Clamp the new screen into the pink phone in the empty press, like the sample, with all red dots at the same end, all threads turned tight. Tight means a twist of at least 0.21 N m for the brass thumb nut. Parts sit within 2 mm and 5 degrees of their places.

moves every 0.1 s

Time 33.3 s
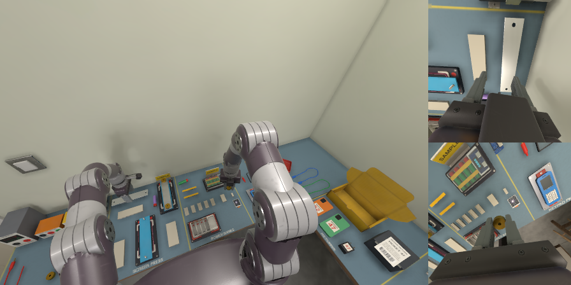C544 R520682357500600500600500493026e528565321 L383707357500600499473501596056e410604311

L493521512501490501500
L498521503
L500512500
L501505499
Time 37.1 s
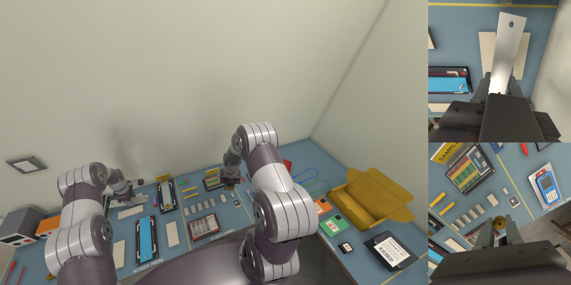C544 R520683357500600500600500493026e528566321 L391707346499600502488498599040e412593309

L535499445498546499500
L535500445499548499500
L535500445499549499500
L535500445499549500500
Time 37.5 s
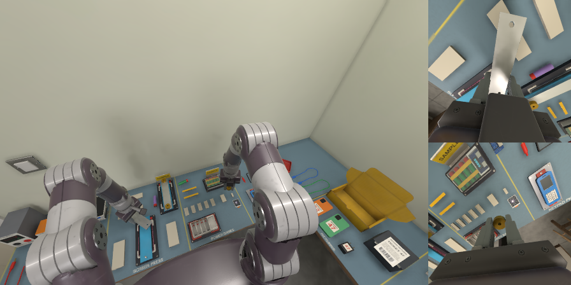C544 R520683357500600500600500493026e528566321 L406706324499600501554499584040e416582304

L534500447499548500500
L528501456499540500500
L520502467499529500500
L511504481499515500500
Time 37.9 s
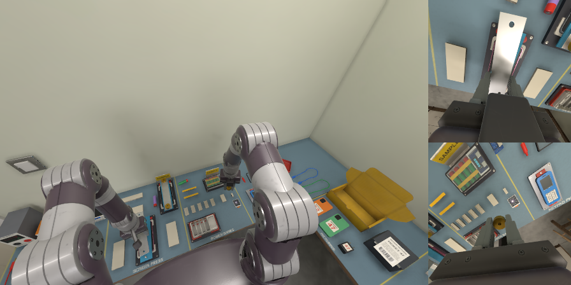C544 R520683357500600500600500493026e527566321 L417707306500600501592500540040e420580301

L504504493499506500500
L501503499
Le493501512
hold
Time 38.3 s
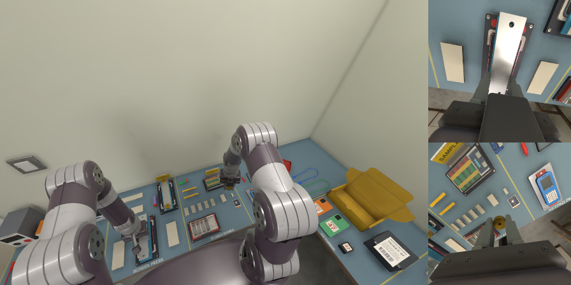C544 R520683357500600500600500493026e528566321 L419709304500600500594500535040e420581301

hold
hold
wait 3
L501500499
L501502499
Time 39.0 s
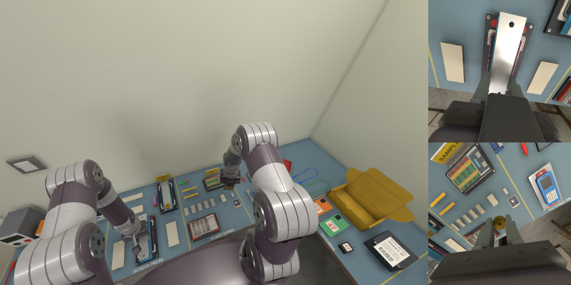C544 R520683357500600500600500493026e528566321 L419709304500600500594500535040e420581302

L501505499
L500509500
L500512500
L500511499
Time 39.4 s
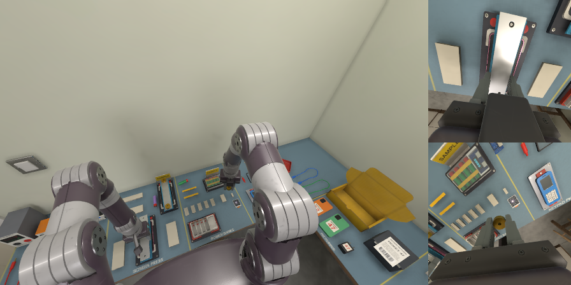C544 R520683357500600500600500493026e528566321 L419713304500600500594500535040e420585303

L500508499
hold
L500501499
hold
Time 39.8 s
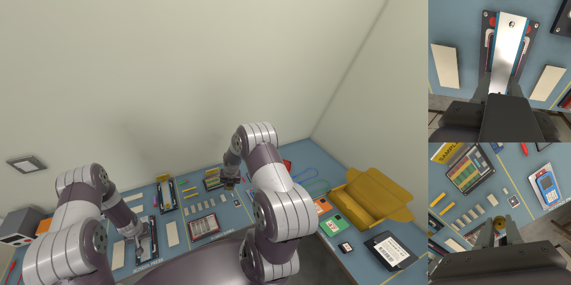C544 R520683357500600500600500493026e528566321 L419715304500600500594500535040e419587304

hold
hold
L500499499
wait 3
L500500499500500500510
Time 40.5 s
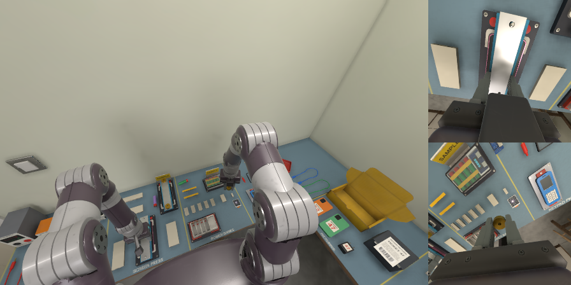C544 R520683357500600500600500493026e528566321 L419715304500600500594500535040e419587304

L500500499500500500508
hold
hold
L500496499
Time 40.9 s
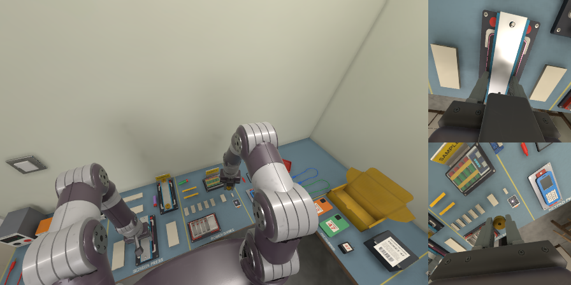C544 R520683357500600500600500493026e528566321 L419715304500600500594500535048e419588304

L500489498500499500500
L494478496500496500500
L481463492501491500500
L466453487500486500500
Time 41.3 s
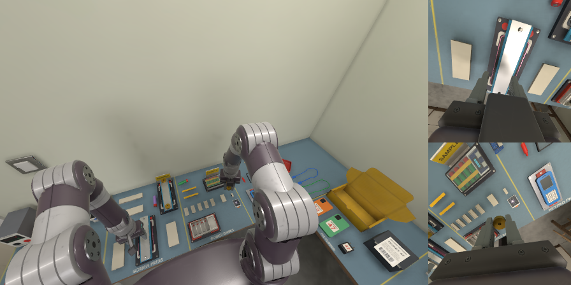C544 R520683357500600500600500493026e527566321 L413704302500600501590500543048e417579298

L452449482500480500500
L444452479500476500500
L440463478500474500500
L439475478499474500500
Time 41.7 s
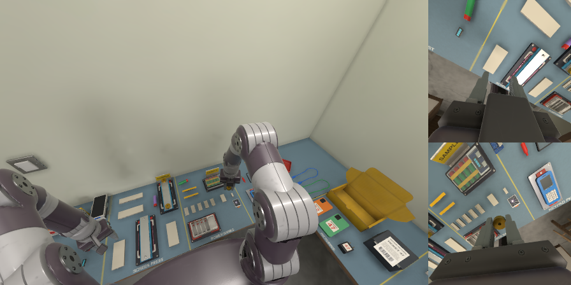C543 R520683357500600500600500493026e528566322 L390686294500600501570499572048e408563280

L439488478499474500500
L440496478499474500500
L440499478499474500500
L439499478499474501500
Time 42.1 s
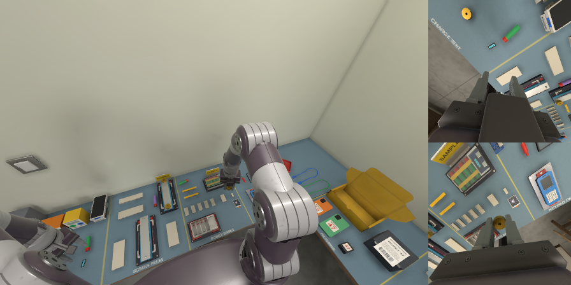C544 R520683357500600500600500493026e528566322 L364684285501600501539499592048e397565270

L439499478499474501500
L440501478499474501500
L440506479500475501500
L443515480500476501500
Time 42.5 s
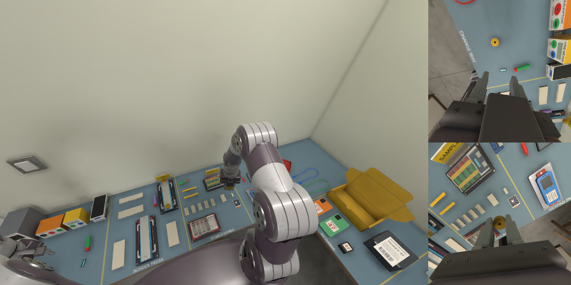C543 R520683357500600500600500493026e528566322 L339686276501600501502499600048e385574263

L451529482499479501500
L463540487499485502500
L480546493500492502500
L494545497
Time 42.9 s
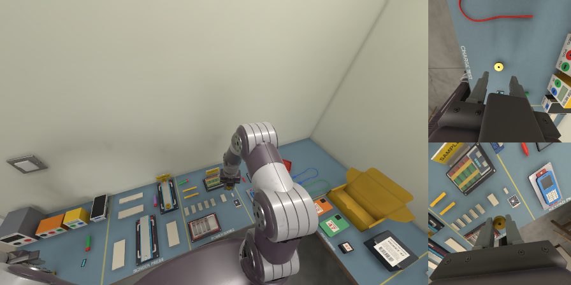C543 R521683357500600500600500493026e528566322 L327701272501600500484500599048e375594260

L500541499500499502500
L501533500
L501519500
L500507500
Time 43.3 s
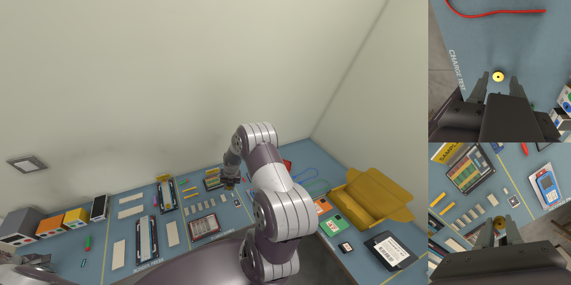C543 R521683357500600500600500493026e528566322 L326715271500600500483500599048e373606261

hold
hold
L502499499
hold
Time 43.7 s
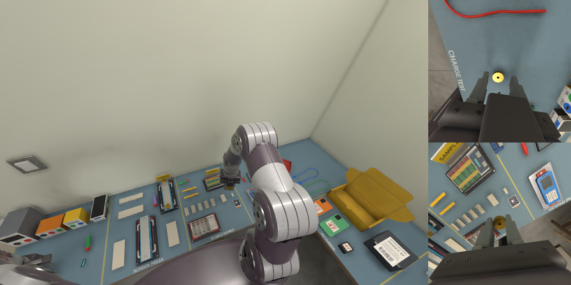C543 R521683357500600500600500493026e528566322 L326715271499600500483500599048e372606261

hold
L503500499500504500497
L505503499500508500492
L505509499500508500500
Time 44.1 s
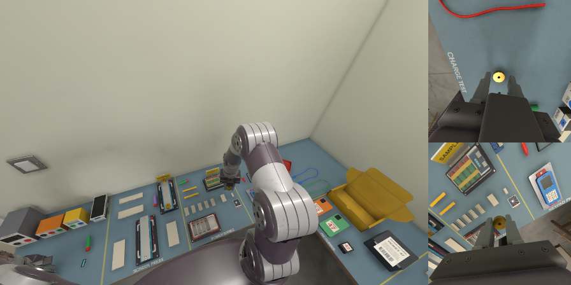C543 R521683357500600500600500493026e528566322 L327717271500600500491500600040e373606261

L503513499500505500500
L502512499
L501508499
L501503499
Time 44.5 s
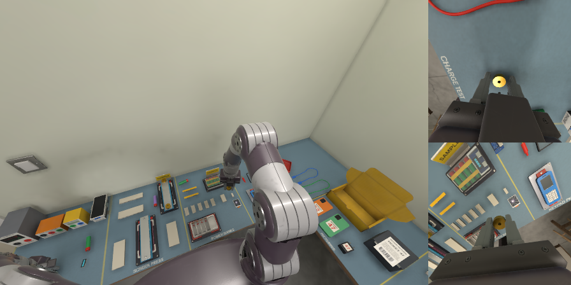C543 R521683357500600500600500493026e528566322 L328721271500600500493500600040e372611261

hold
hold
hold
L501499500500500500481
hold
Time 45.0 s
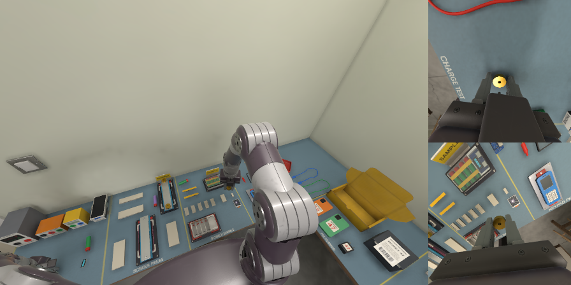C543 R521683357500600500600500493026e528566322 L328722271500600500493500600026e372611261

hold
hold
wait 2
R495500498500498500500 L501490499
R487502495500495500500 L501480499
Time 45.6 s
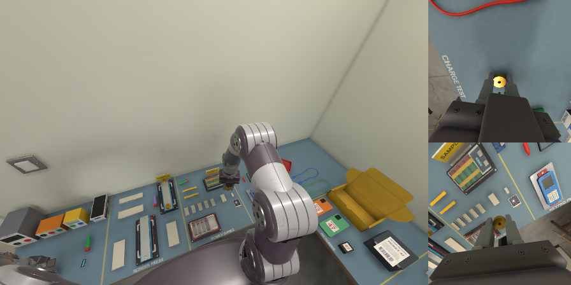C543 R519683357501600500600499495026e528566322 L328719271499600500493500600027e372610261

R471505491500489501500 L501466499
R456508487500484501500 L502454499500499500500
R446509484500481501500 L502447499500491499500
R442510482500480501500 L502447499500481499500
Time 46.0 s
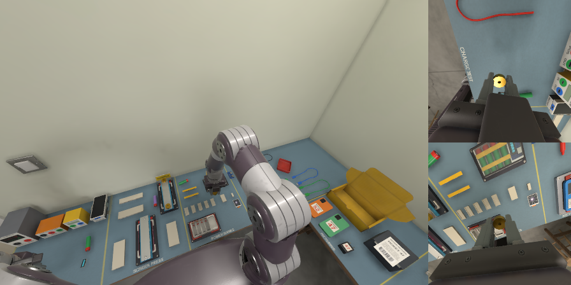C543 R499687351501600500598499519026e517569320 L328701271499600500484500599027e375594260

R441510482500480501500 L502449499500467499500
R441510482500480501500 L503454500500456499500
R440510483500481502500 L508469500500450499500
R440511483500483502500 L515484501500448500500
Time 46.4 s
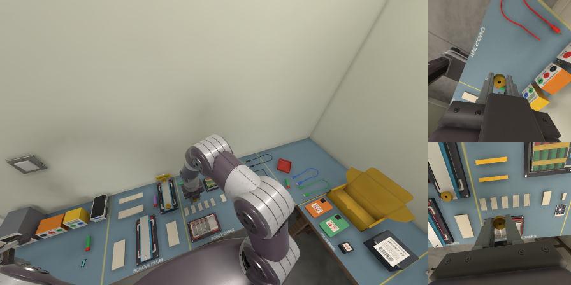C543 R474691344501600501589499546026e501574317 L330685271500600500428500569027e380581259

R441510482499484501500 L532494504500450500500
R441510482499485501500 L549498506500452500500
R441510483500485501500 L560499507500454500500
R441510483500486502500 L564498507500455499500
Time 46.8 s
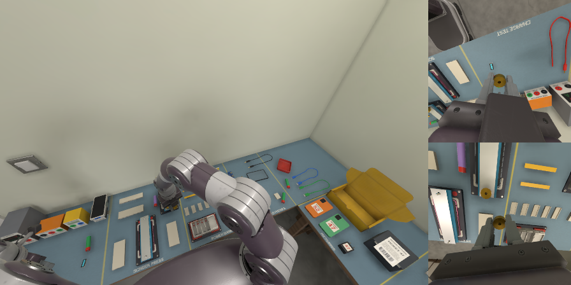C543 R448696336501600500577499564026e486583312 L350684274499600500400499506027e388570261

R440509482500488502500 L565499507500456499500
R440508482500489501500 L565500507500457499500
R441504483500489501500 L564500507501460499500
R444502484500490501500 L564499508501465499500
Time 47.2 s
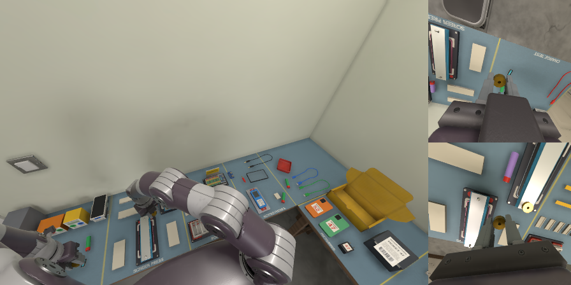C543 R426699330501600500566499575026e473596307 L373685277499600500411499453027e400562266

R457505487500493502500 L565499508500479499500
R473510492500496502500 L565499507500494499500
R487513496 L566499508500509499500
R497514499 L565501508500519499500
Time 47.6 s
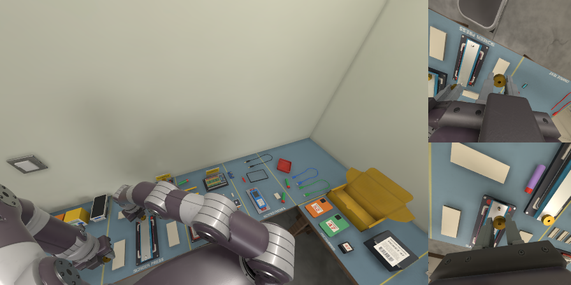C543 R413704326500600500561500579026e467608304 L404684282499600501416500445027e412558272

R501509500 L563505508500525499500
R501503500 L557512507500527499500
L542524506500521499500
L526537503501514500500
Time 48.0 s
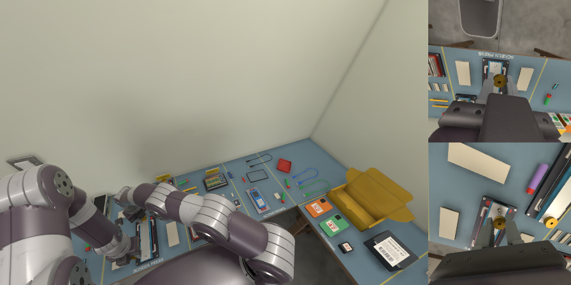C543 R412705326500600500561500579026e466611304 L424692285500600500403500474027e424563283

L512543501501508500500
L503540501
L501527500
L501513499500500500500
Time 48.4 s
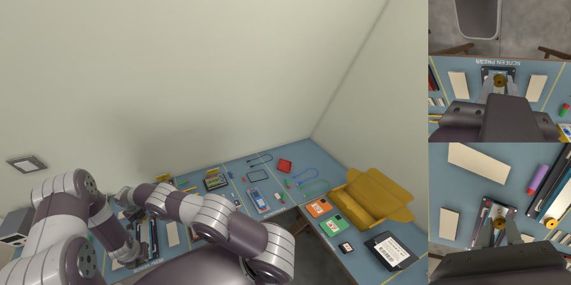C544 R412706326500600500561500579026e467611303 L426706284500600501402500478027e422579293

Le536505432
L502500499
Le537500430
Le536500430
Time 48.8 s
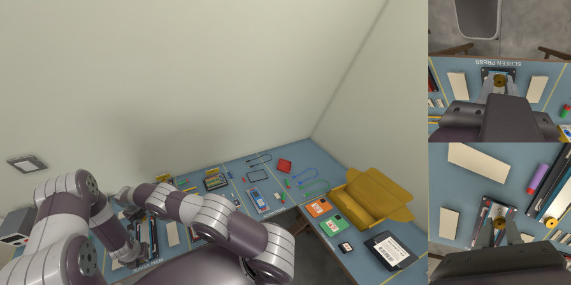C543 R412705326500600500561500579026e466611304 L426707285500600500402500478027e421581294

Le536500430
Le536500430
Le536500430
Le536500430
Le536500430
Le536500430
Le536500430
Le536500430
Le536500430
R502499499 Le536500430
R503499500 L501500499
Le536500430
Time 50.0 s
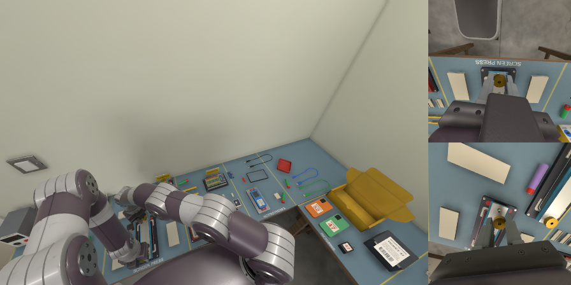C543 R413706326500600500561500579026e467610304 L426708285500600500402500478027e421581294

Le537500430
Le537499430
Le537499430
R501498499 Le537499430
Le537499430
Le537499430
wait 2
R500499501 L501499502
R498499503 L501499505
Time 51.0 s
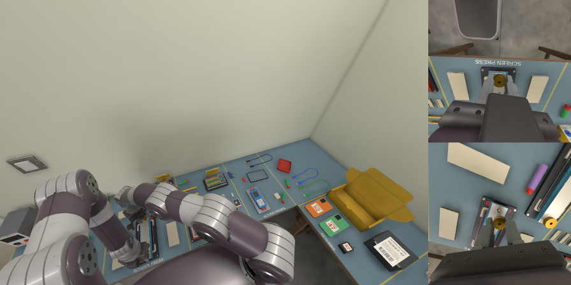C543 R412705326500600500561500579026e467611304 L426708285500600500402500478027e421581294

R495500505 L501500507
R494503505e495511503 L501502508
R496507503 L500505506
R499509501 L501508501
